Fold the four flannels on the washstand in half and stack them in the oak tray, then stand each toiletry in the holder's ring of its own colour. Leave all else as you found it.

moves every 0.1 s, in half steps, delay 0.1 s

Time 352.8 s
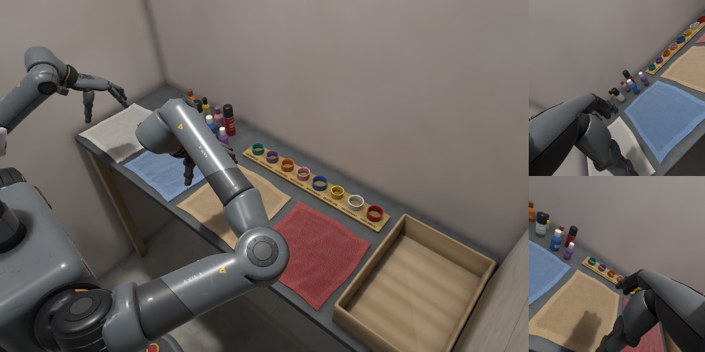C547 R456680429500600500576500565096t517487622i529606624m506607625r482607621e493652344 L375678492501600500424501435096t517513622i529394623m506393625r482393621e292677433

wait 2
Re501496498 Le498496496
R500502500e501492498 L500502500e498492493
Re501490498 Le496488489
Re501488496 Le495484488
Re501482496 Le495478485
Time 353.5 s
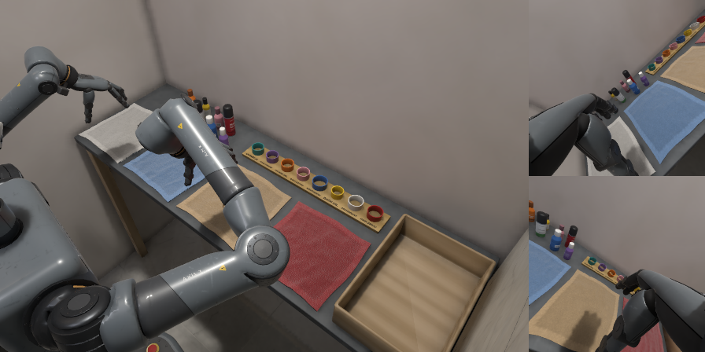C547 R456680429500600500576500565096t517487622i529606624m506607625r482607621e493650344 L375678492501600500424501435096t517513622i529394623m506393625r482393621e292675432

Re501480496 Le495476485
R498500499e501480496 Le493474484
Re501480496 Le493474484
Re501480496 Le496474483
Re501478496 Le496470483
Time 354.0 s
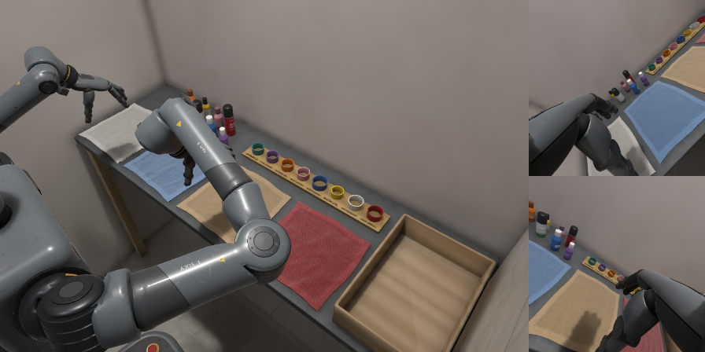C547 R456680429500600500576500565096t517487622i529606624m506607625r482607621e493644343 L375678492501600500424501435096t517513622i529394623m506393625r482393621e290668427

R498500499e501478496 Le496468483
Re500480497 L500500497e496474486
Re500484497 Le496478489
R500498500e500488497 L500498500e498482493
Re500490497 Le498484496
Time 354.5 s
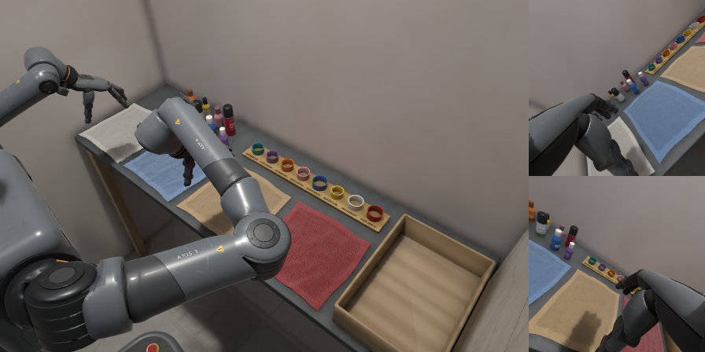C547 R456680429500600500576500565096t517487622i529606623m506607625r482607621e493639342 L375678492501600500424501435096t517513622i529394623m506393625r482393621e289661424

hold
hold
hold
hold
R506506500500498500500t500504501i500496501m500496500r500496500
R513516500t500509502i499491501m500490500r501490500
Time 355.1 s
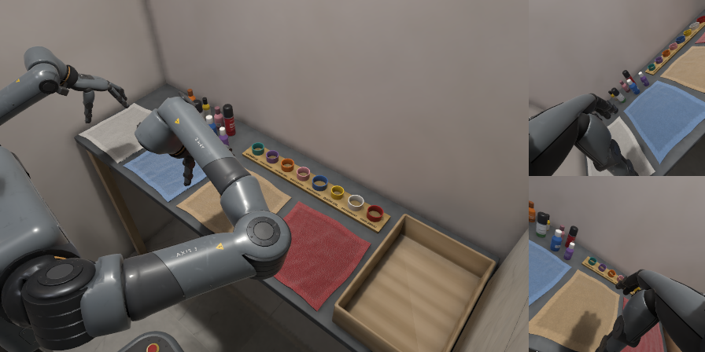C547 R457680429500600500575500566096t517488622i529605624m506606625r482606621e493639341 L375678492501600500424501435096t517513622i529394623m506393625r482393621e289660424

R521526500500496500500t500510501i499489501m500488500r501488500
R526534501500494500500t500512501i499488500m500488500r501489500
R533540502500492500500t500512500i499488500m500488500r501488500
R536544501500492500500t500503500i500499500m500499500r501494500
R536546501500492500500t500512500i500494500m500496500r501494500
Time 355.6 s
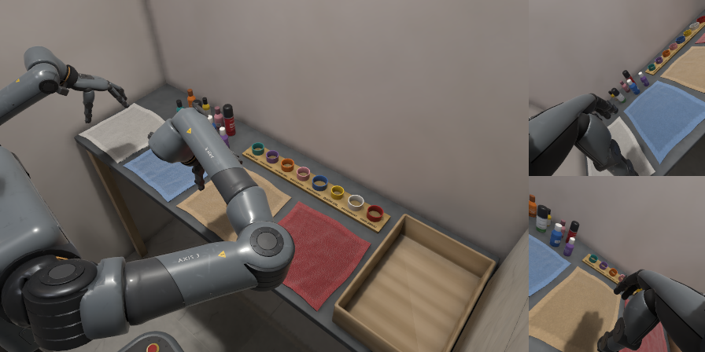C547 R463689429500600500572500569068t517504624i527588625m506590625r484589621e495642336 L375678492501600500424501435096t517513622i529394623m506393625r482393621e289660424

R533546502500492500500t500502500i500498500r500498500
R534546500501494498500t500504500i500496500m500495500r500497500
R536544501501494498500t500506500i500496500r500499500
R536546501500492500500t501522497i499488499m500494499
R536546501500492500500t500503500i500498500m500498500
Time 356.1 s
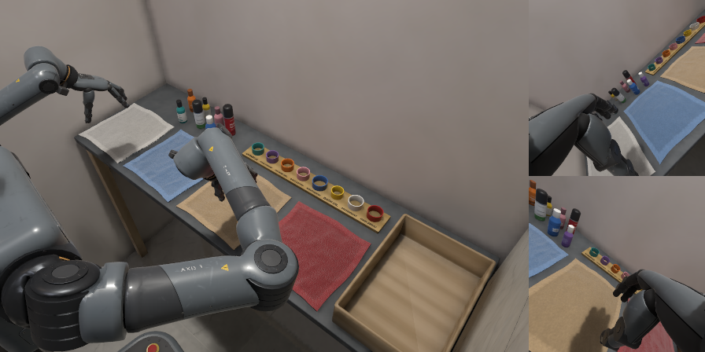C547 R473701430500600500567500574057t517511624i527584625m506586625r484585621e496646330 L375678492501600500424501435096t517513622i529394623m506393625r482393621e289660424

R536546501500492500500t500493500i500503500
R533544502500492500500
R531542500500492500500m500501500e496522486
R528538501500494500500e496522486
R521530500502496501500e498510493
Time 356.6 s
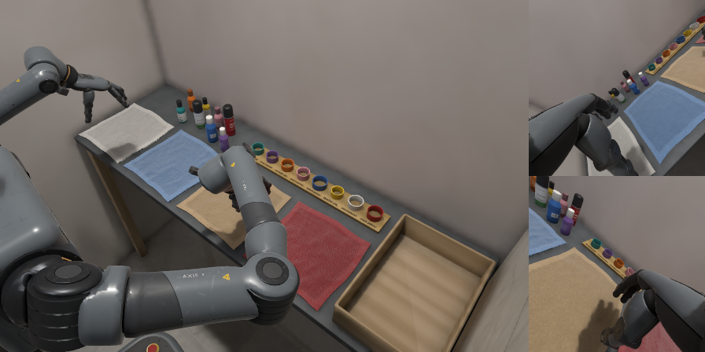C547 R482713431500600499561500579059t517509624i527584625m506585625r484585621e495651327 L375678492501600500424501435096t517513622i529394623m506393625r482393621e289659424

R514520502e500504497
R507508501501498498500
R500502500
R500500500500500500500
hold
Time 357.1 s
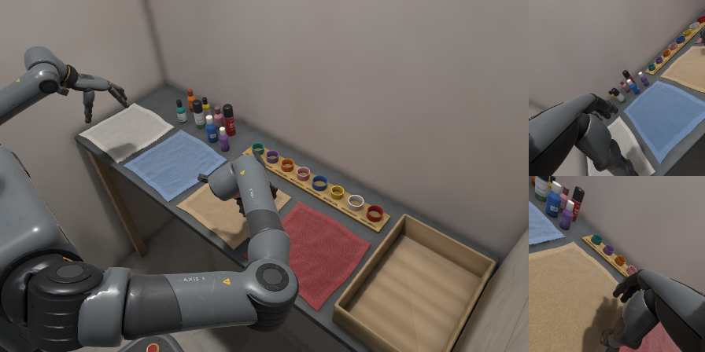C547 R485717431500600500560500580059t517509624i527584625m506585625r484585621e495651326 L375678492501600500424501435096t517513622i529394623m506393625r482393621e289659424

hold
L503502500
L508506499498498499500
L518514500497498497500e511512509
L530522499494498498500e518520516
L539528497491496495500e523522519
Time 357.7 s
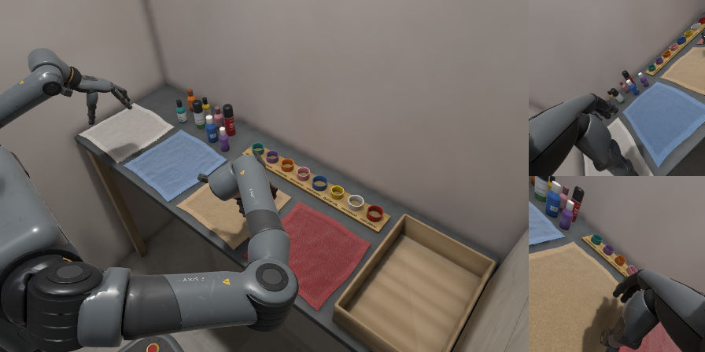C547 R485717431500600500560500580059t517509624i527584625m506585625r484585621e495651326 L379681492502600498425500434096t517513622i529394623m506393625r482393621e291662426

L549534495491494495500e529526522
L560538491490496497500e532526527
L571540487490496497500e538524532
L581542482490496497500e544526535
L589544476490496497500e550528534
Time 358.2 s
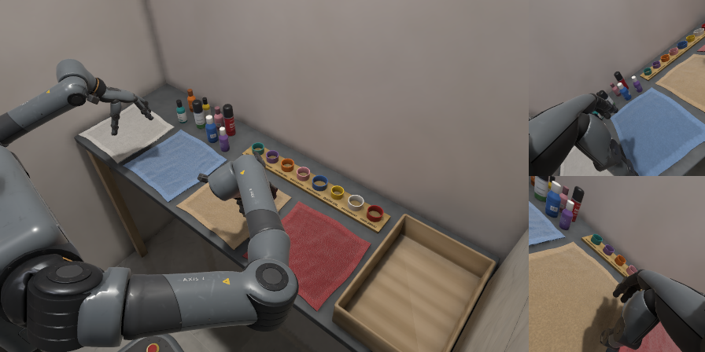C547 R485717431500600500560500580059t517509624i527584625m506585625r484585621e495651326 L396691489506599488428496431096t517513622i529394623m506393625r482393621e301668434

L593544471491496498500e553524537
L595542465493498499500
L597540460
L599536455499500502500e563512538
L593534453500500503500e563502540
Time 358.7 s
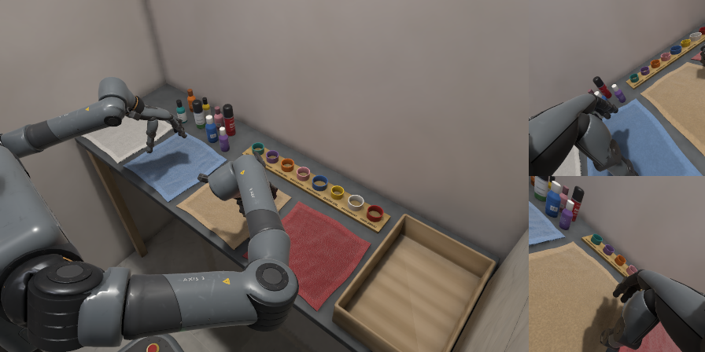C547 R485717431500600500560500580059t517509624i527584625m506585625r484585621e495651326 L422702479505598482429491430096t517513622i529394623m506393625r482393621e317673445

L586530452505500504500e561498536
L578528451506502502500e559498532
L571524453509502502500e556494530
L562524455512502502500e553490527
L552520460512504502500e547486525
